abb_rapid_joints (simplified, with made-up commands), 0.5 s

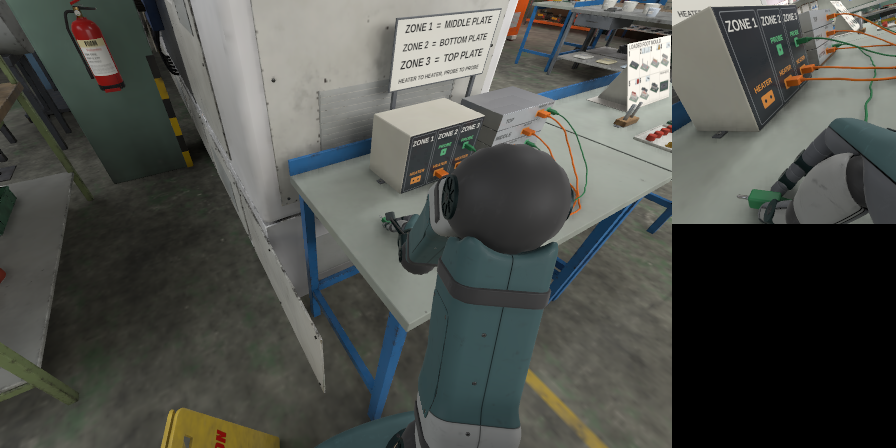R joints 21 18 134 -36 69, 585 -159 12, 78 31 -54, 36 -93 -2, 1, tips 16 36 125, 16 59 126, 6 45 64. Torso joints 476. Base. Head -15 42. Camera 20 151 575, 72 -19 -67, -26 -97 0
MoveAbsJ [20.6,17.7,134.4,-35.7,69.5], v10, fine, tool0;
g_MoveTo 1.2;
Set_thumb [16.1,35.6,124.9];
Set_index [15.5,58.8,126.5];
Set_middle [6.3,44.8,64.3];
Set_torso [476.0];
Set_base [0.0,0.0,0.0];
Set_head [-15.1,42.0];

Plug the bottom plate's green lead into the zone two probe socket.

MoveAbsJ [21.2,15.9,133.3,-32.7,69.4], v30, fine, tool0;
g_MoveTo 0.3;
Set_thumb [17.1,51.2,119.9];
Set_index [17.6,44.3,121.5];
Set_middle [6.3,44.8,63.7];
Set_head [-15.0,41.8];
